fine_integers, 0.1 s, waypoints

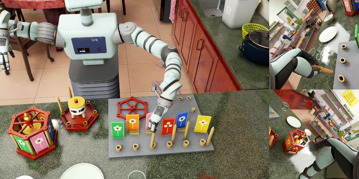R 387 -339 354, 0 0 -100, 100 0 0, 81, tips 13 -10 103, 18 89 104, 3 90 105. L 690 300 188, 1 0 -100, -80 59 0, 6, tips 14 -29 104, 19 -48 103, 4 -49 101. Base. Camera 1349 159 1036, -73 6 -68, 8 100 0
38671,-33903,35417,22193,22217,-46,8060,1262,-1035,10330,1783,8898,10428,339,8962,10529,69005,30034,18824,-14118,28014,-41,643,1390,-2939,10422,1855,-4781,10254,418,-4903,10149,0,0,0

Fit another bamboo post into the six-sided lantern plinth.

38721,-34020,35361,22212,22223,-27,8060,1258,-1031,10331,1785,8896,10429,337,8961,10529,68206,28004,23277,-14104,28067,3,0,1376,-3870,10134,1780,-4349,10099,433,-4409,9879,-19,2,0
